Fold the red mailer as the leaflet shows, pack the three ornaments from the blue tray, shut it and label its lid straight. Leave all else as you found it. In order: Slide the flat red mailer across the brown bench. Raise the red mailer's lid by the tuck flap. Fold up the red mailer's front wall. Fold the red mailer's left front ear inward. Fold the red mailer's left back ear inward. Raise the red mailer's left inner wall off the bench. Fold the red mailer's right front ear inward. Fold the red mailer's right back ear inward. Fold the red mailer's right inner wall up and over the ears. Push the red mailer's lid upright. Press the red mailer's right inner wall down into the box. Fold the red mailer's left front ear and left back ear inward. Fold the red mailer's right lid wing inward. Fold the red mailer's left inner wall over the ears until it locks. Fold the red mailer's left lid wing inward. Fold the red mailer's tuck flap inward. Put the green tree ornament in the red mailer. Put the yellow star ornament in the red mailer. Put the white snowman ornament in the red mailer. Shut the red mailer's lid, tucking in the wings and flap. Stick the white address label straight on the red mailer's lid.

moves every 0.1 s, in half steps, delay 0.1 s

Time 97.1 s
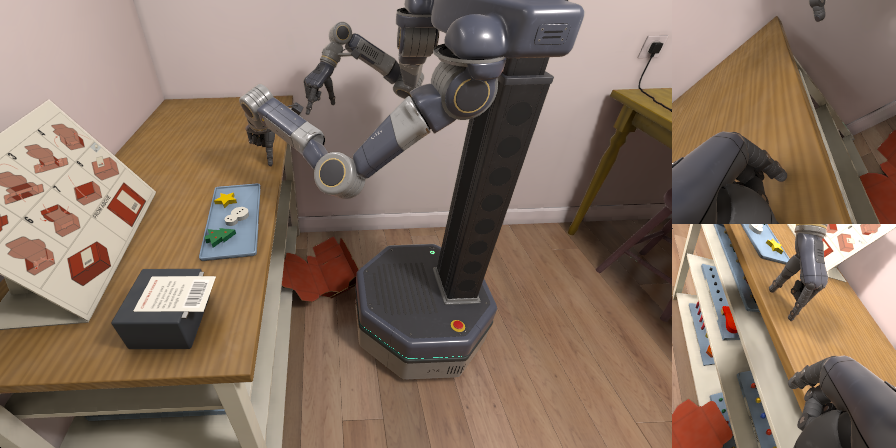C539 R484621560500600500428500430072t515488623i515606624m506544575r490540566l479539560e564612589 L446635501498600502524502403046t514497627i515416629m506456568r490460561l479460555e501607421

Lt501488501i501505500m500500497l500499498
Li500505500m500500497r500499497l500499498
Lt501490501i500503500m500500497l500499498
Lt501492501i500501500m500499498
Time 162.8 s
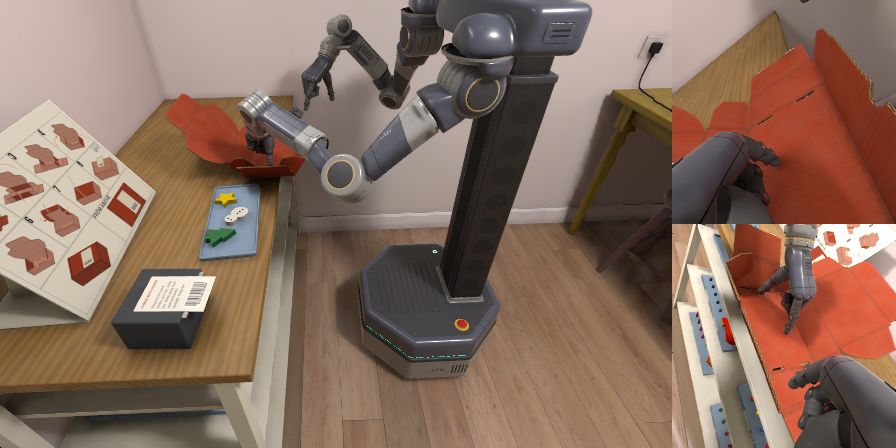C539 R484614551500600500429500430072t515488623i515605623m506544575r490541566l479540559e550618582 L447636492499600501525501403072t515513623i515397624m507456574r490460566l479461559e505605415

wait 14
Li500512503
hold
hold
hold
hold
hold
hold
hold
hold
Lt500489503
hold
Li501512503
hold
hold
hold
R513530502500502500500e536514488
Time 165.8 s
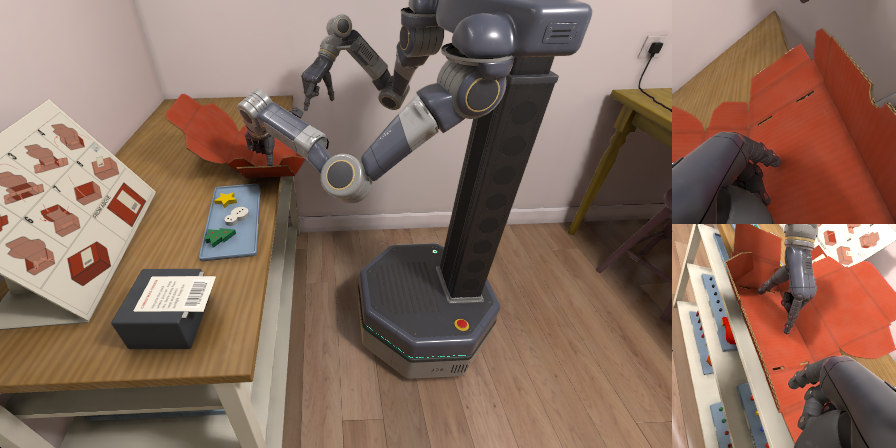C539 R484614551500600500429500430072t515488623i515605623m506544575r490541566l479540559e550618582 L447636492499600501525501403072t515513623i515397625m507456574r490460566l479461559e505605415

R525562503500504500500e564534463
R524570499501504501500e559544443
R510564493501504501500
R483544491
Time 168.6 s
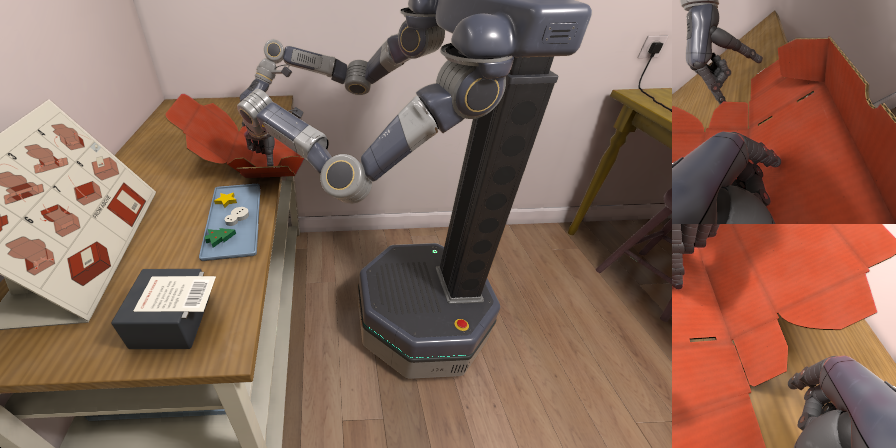C539 R427633553500600500427500432072t515488623i515605624m506544575r490541566l479540559e517603579 L447636492499600501525501403072t515513623i515397625m507456574r490460566l479461559e505605415

R521504466
R542498477
R554490484
R557482481 Lt499488503
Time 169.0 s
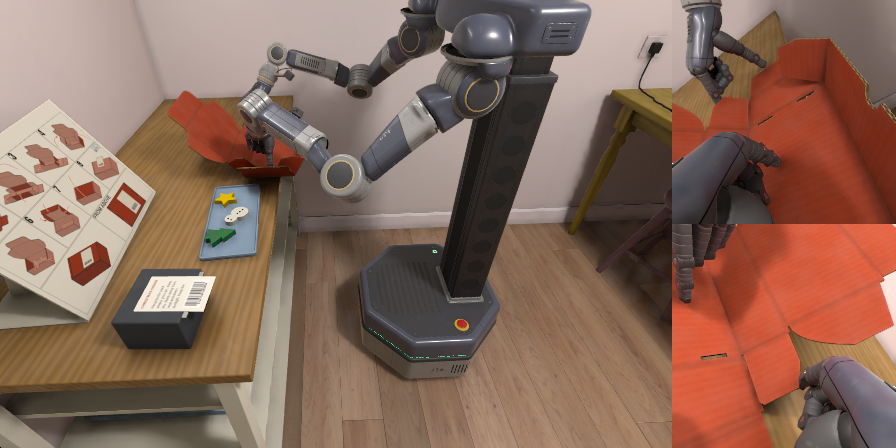C539 R434632548499600500426499433073t515488623i513607623m506544575r490541566l479540559e522608580 L447636492499600501525501403072t515513623i515397625m507456574r490460566l479461559e505605415

R551472478i503499501e521504510
R543468467i503500500
R535470455
R525480445
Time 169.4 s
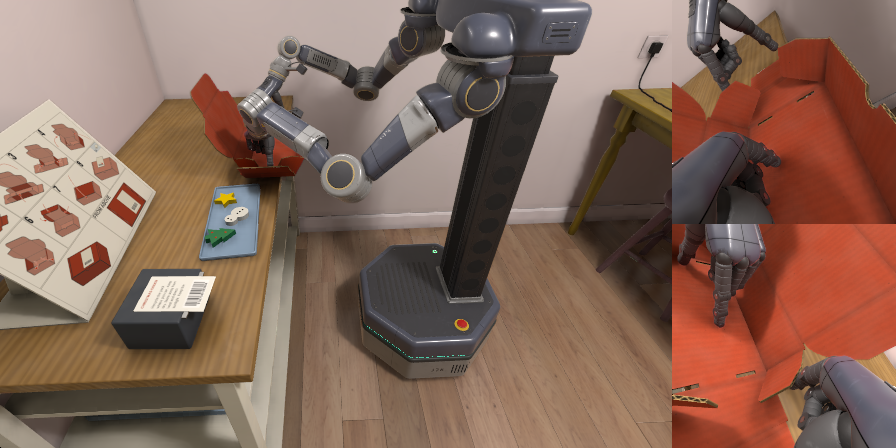C539 R443625542499600500426500433071t515488623i516604624m506544575r490541566l479540559e526610581 L447636492499600501525501403072t515513623i515397625m507456574r490460566l479461559e505605415

R517490442i501502500
R508498451
R501502463
R499502479 Lt499489503
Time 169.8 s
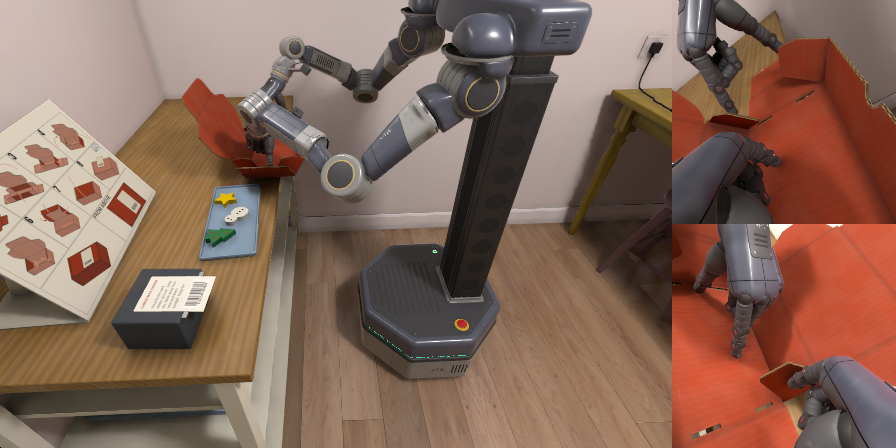C539 R446624531500600500426500432072t515488623i516605624m506544575r490541566l479540559e524611578 L447636492499600501525501403072t515513623i515397625m507456574r490460566l479461559e505605415

Ri500501499
hold
hold
Ri499502499
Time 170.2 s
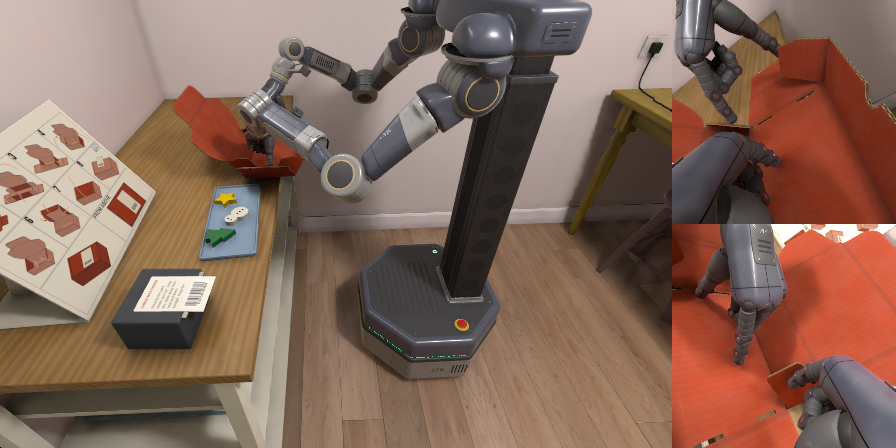C539 R446624531500600500426500432072t515488623i516605623m506544575r490541566l479540559e524611578 L447636492499600501525501403072t515513623i515397625m507456574r490460566l479461559e505605415

hold
Ri499499500 Lt500489503
Ri500497501
Ri500495502
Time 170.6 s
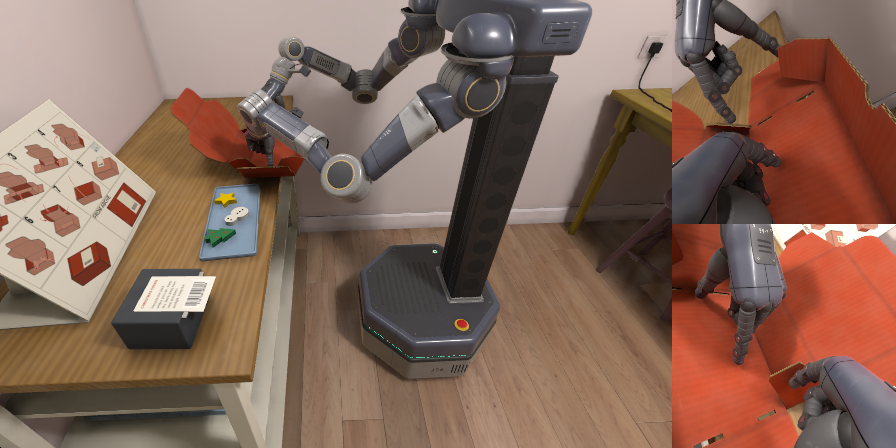C539 R446624531500600500426500432072t515488623i515605623m506544575r490541566l479540559e524611578 L447636492499600501525501403072t515513623i515397625m507456574r490460566l479461559e505605415

Ri500494502
Ri501494502
Ri501495501
Ri501497501
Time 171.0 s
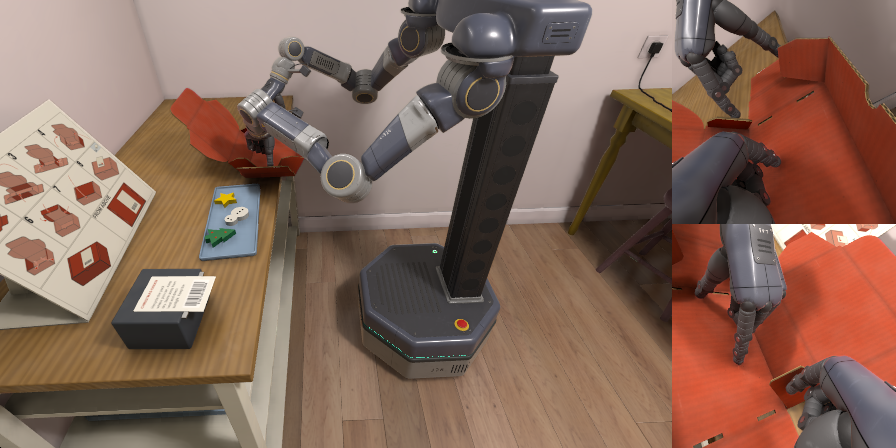C539 R446624531500600500426500432068t515488623i515597626m506544575r490541566l479540559e524611578 L447636492499600501525501403072t515513623i515397625m507456574r490460566l479461559e505605415

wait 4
Lt500488503
Ri500501500
hold
Ri500502499
hold
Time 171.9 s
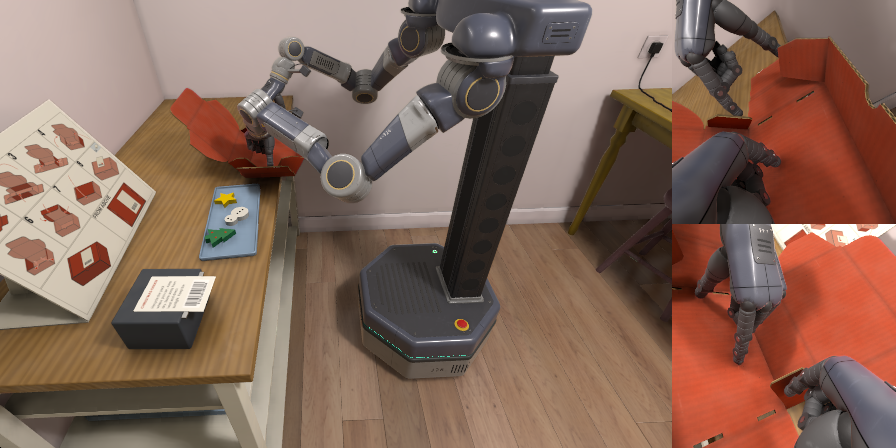C539 R446624531500600500426500432067t515488623i516596626m506544575r490541566l479540559e524611578 L447636492499600501525501403072t515513623i515397625m507456574r490460566l479461559e505605415

Ri500503499 Lt500489503
hold
Ri500502500
Ri500501500
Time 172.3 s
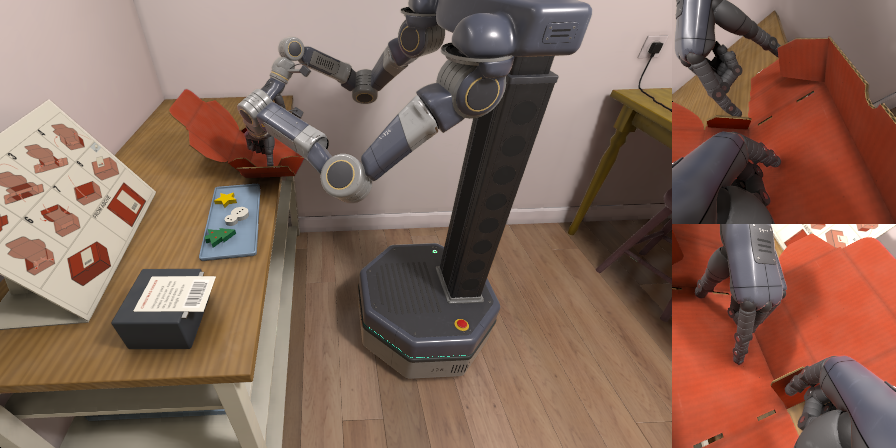C539 R446624531500600500426500432068t515488623i515597626m506544575r490541566l479540559e524611578 L447636492499600501525501403072t515513623i515397625m507456574r490460566l479461559e505605415

Ri500499500 Li500512502
hold
hold
Li500512503
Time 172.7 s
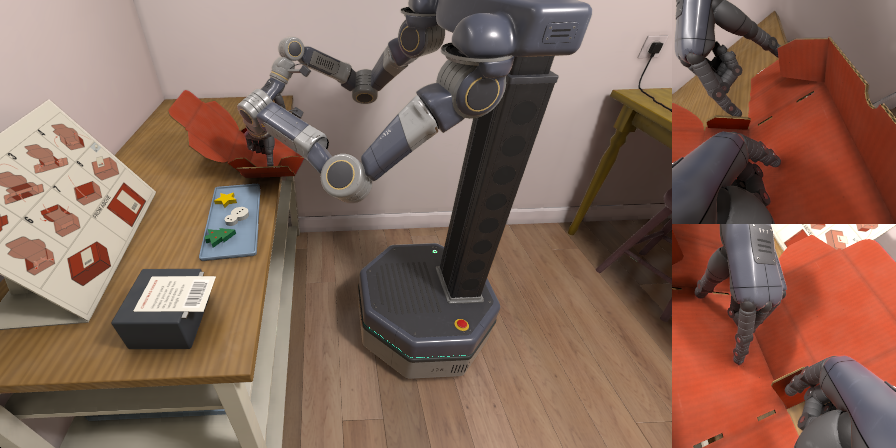C539 R446624531500600500426500432068t515488623i515596626m506544575r490541566l479540559e524611578 L447636492499600501525501403072t515513623i515397624m507456574r490460566l479461559e505605415

hold
hold
hold
Ri501499500
hold
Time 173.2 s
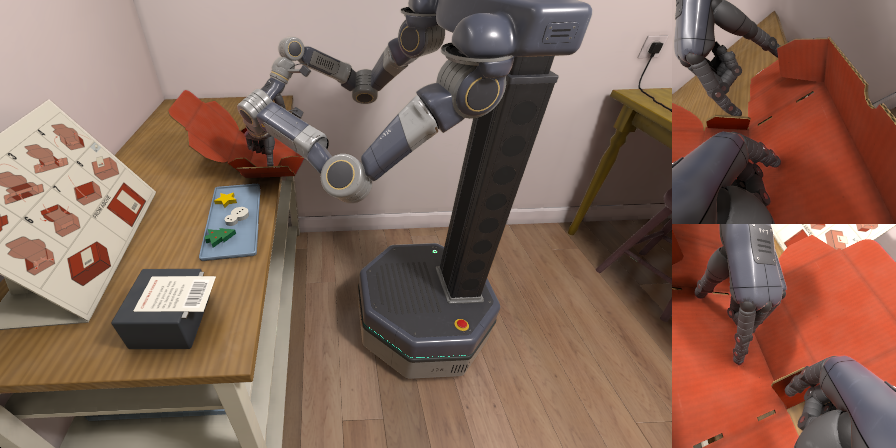C539 R446624531500600500426500432067t515488623i515596626m506544575r490541566l479540559e524611578 L447636492499600501525501403072t515513623i515397624m507456574r490460566l479461559e505605415

Ri500499501
Ri500498501
Ri500499500
Ri500501500
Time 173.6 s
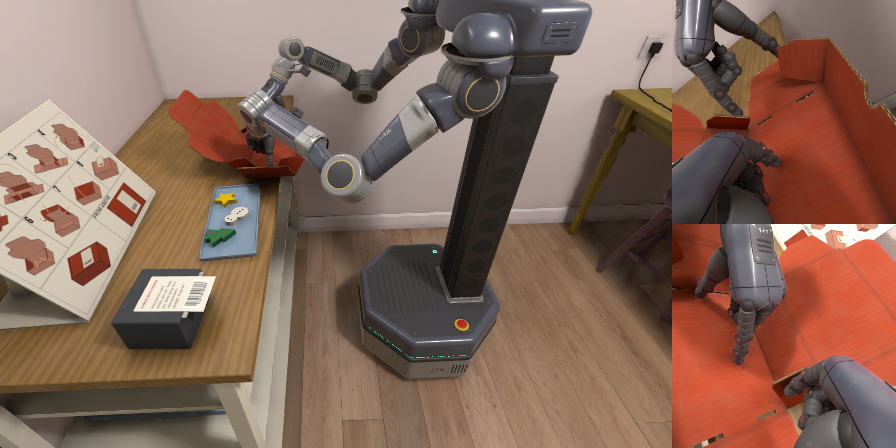C539 R446624531500600500426500432066t515488623i516593627m506544575r490541566l479540559e524611578 L447636492499600501525501403072t515513623i515397624m507456574r490460566l479461559e505605415

Li501512503
hold
Ri500502499
R503494509t500506502i500497501
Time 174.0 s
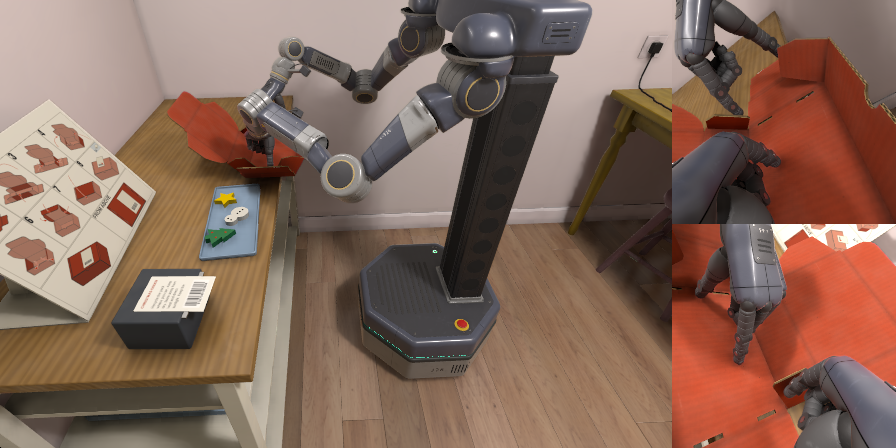C539 R446624531500600500426500432067t515488623i516594627m506544575r490541566l479540559e524611578 L447636492499600501525501403072t515513623i515397625m507456574r490460566l479461559e505605415

R511480534499500499500i500498501
R521474554494504500500e524494525
R531482561487510501500i500504499
R541494560480514500500i500507498
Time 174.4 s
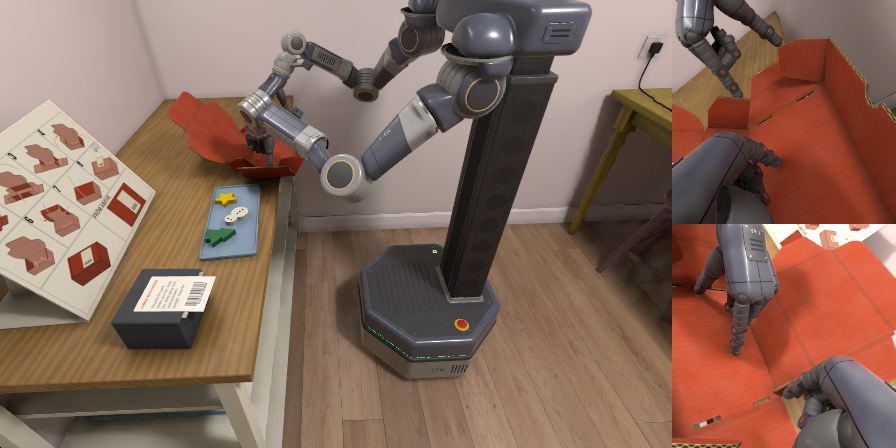C539 R449620539500600497425498434060t515493625i516593627m506544575r490541566l479540559e530611582 L447636492499600501525501403072t515513623i515397625m507456574r490460566l479461559e505605415

R545504556475516499500
R546508550472520499500 Lt500490502
R547510549472520499500i499505499
R547514549470520501500
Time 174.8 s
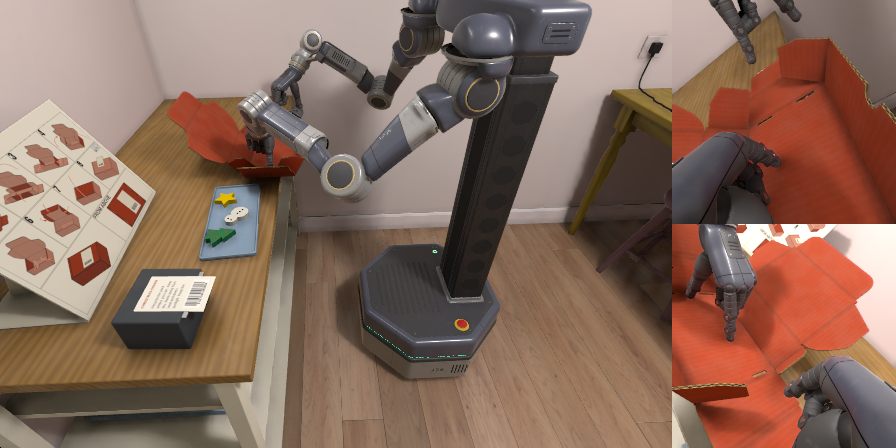C539 R459621551498597477416486447061t515494625i516595627m506544575r490541566l479540559e544620578 L447636492499600501525501403072t515513622i515397625m507456574r490460566l479461559e505605415

R544516546472520502500
R542522543472516505500
R537532539470514506500i500501500
R533542537470512509500 Lt499491502
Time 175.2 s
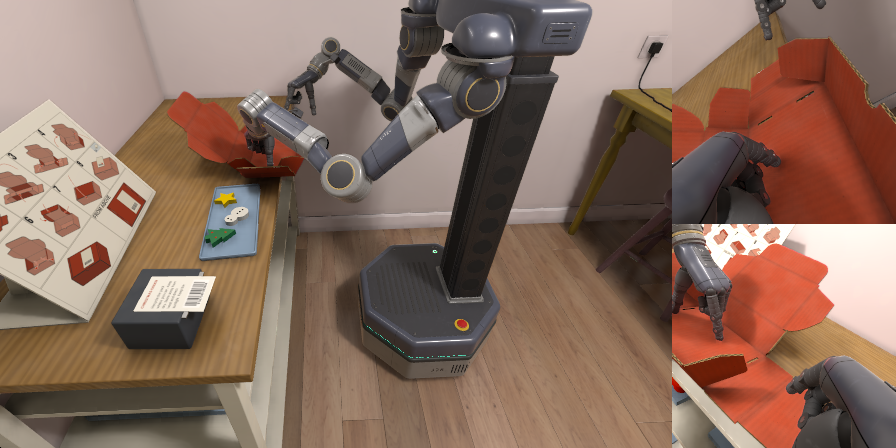C539 R468625561490589456411472464063t515494625i515600626m506544575r490541566l479540559e556629567 L447636492499600501525501403072t515513622i515397625m507456574r490460566l479461559e505605415

R530546535470512512500
R529546533470512512500
R525548529474510511500 Lt499492502
R518552519480508508500
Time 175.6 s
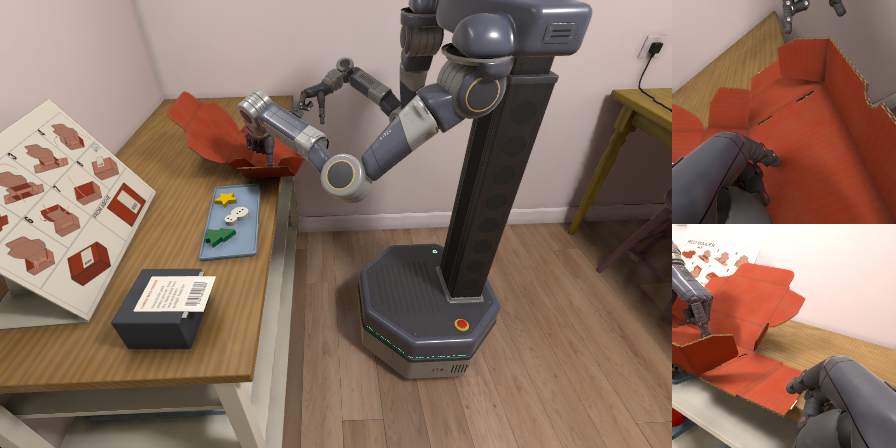C539 R474635568477575438411458481063t515494625i515599626m506544575r490541566l479540559e560633556 L447636492499600501525501403072t515513622i515397625m507456574r490460566l479461559e505605415

R508558506489504505500
R499556490
R489540474 Lt500492502
R485524464
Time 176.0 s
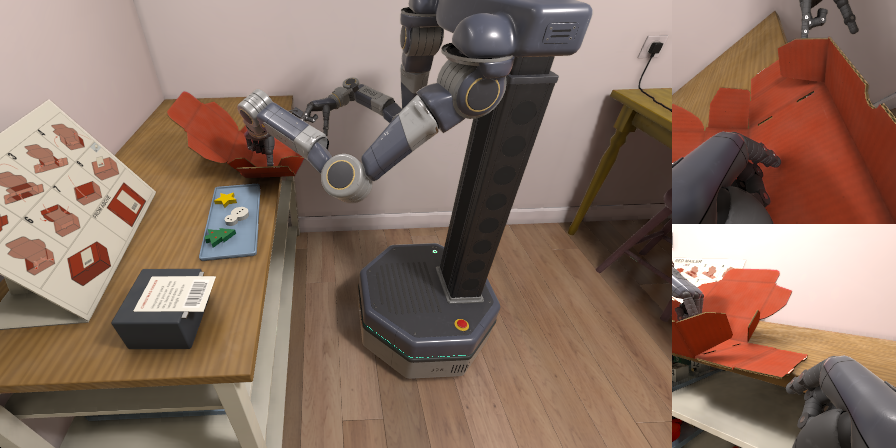C539 R475647568473569433413453486063t515494625i515599626m506544575r490541566l479540559e561634551 L447636492499600501525501403072t515514622i515397625m507456574r490460566l479461559e505605415

R487510466 Lt499493501
R491502473
hold
Lt499494501i500511502
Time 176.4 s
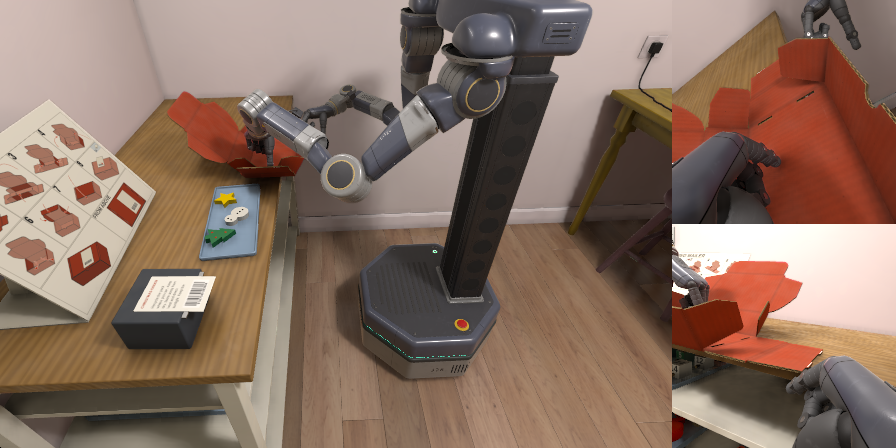C539 R473649561473570434413454486063t515494625i515599626m506544575r490541566l479540559e561635548 L447636492499600501525501403072t515513622i515397625m507456574r490460566l479461559e505605415

R500498500
hold
Li501512503
hold
hold
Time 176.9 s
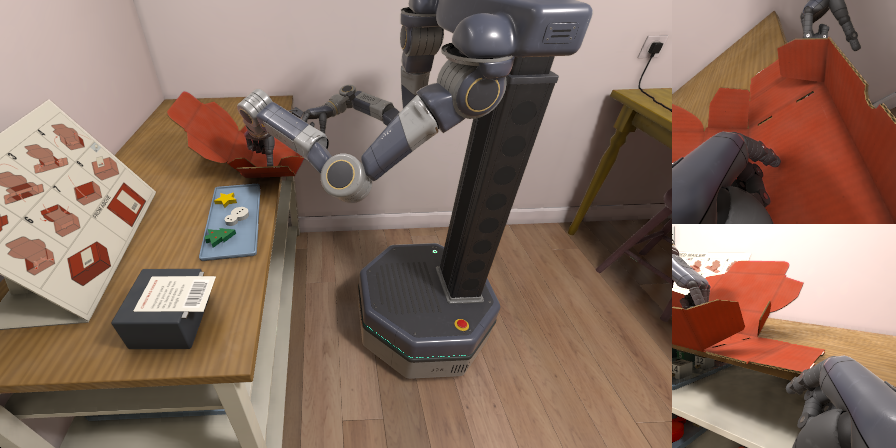C539 R473649561473570434412454486063t515494625i515599626m506544575r490541566l479540559e561635548 L447635492499600501525501403072t515513622i515397625m507456574r490460566l479461559e505605415

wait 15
Lt500495501
hold
hold
Li500512502
hold
R500498500
R500478497e506498506 L502520496
R499452493500502500500e506498506 L502522496
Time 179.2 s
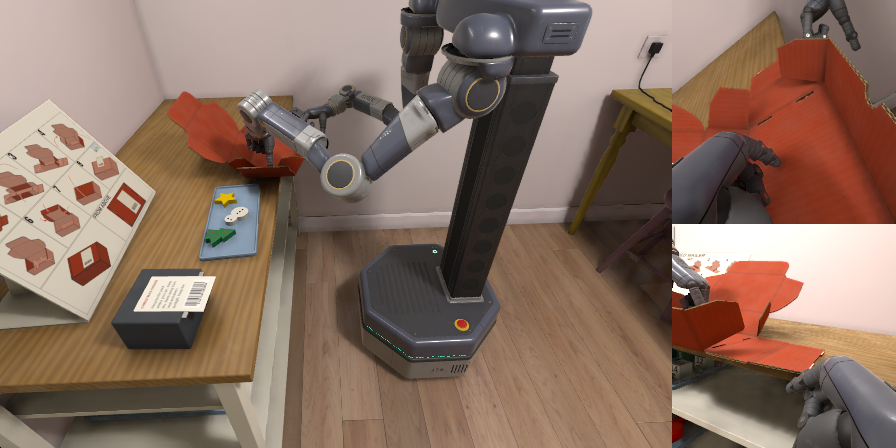C539 R472647561474570434412454486063t515494625i515599626m506544575r490541566l479540559e561635548 L447635492499600501525501403072t515513622i515397624m507456574r490460566l479461559e505605415

R496438487500504503500 L496522496
R493434479503508506500 L490522496t499494501
R491436467503510509500 L485522495
R490440457504512510500i500503499 L483524494
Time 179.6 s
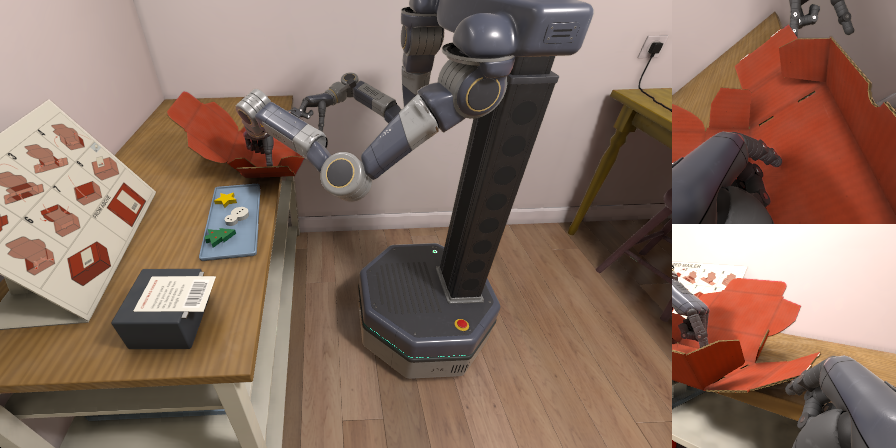C539 R471633557467570436414450490063t515494625i515598626m506544575r490541566l479540559e562636545 L446635492500600502524502403071t518513622i518399625m507456574r490460566l479461559e504604416

R490446449504512510500i501503499 L482524493t496495501i497510502
R489452442504512510500 L482524493t495495501
R489464436505514511500i501504498 L482524493t493495501
R490476432505516511500i501506498 L485526493i496508501
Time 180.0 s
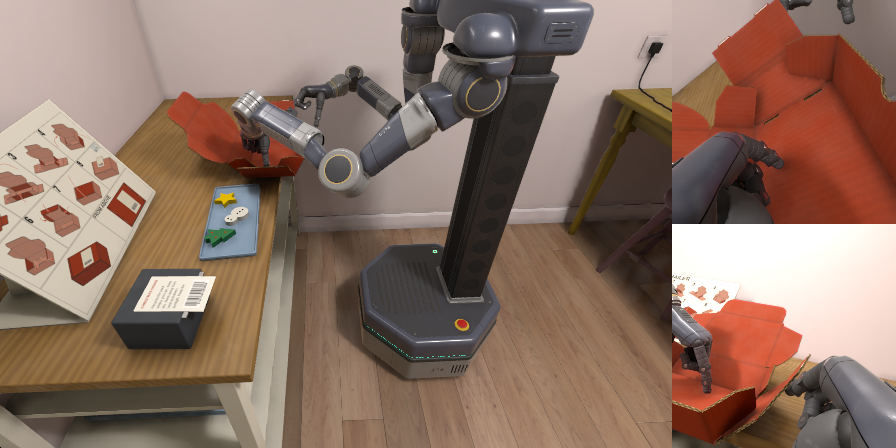C539 R469622545455569443417444497062t515494625i515597626m506544575r490541566l479540559e563636531 L443635493500600502524502403068t518512622i518402626m507456574r490460566l479461559e503603417

R494488431505520511500i501507497 L487526493t493495500
R499500435508522511500i501507497e516466360 Lt493495500i496507501
R500506448507520510500i500507497 Lt492496500i496507501
R498506460504516507500i500507497
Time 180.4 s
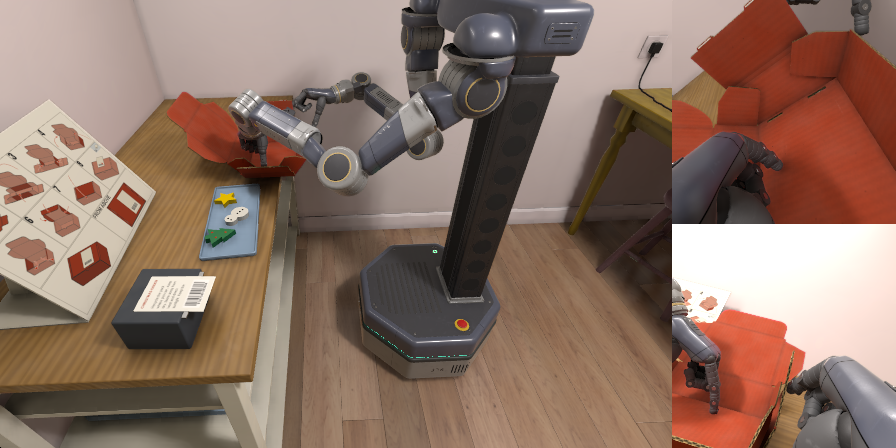C539 R468620532441566455423436507063t515494625i515600625m506544575r490541566l479540559e567629503 L442635492500600502524502403066t517510622i515402626m507456574r490460566l479461559e502602417

R498506477i500508496 L496528493
R499504493500502500500i500508496
R497504500i501507496 Li499507501
Ri501507496 Lt495497500
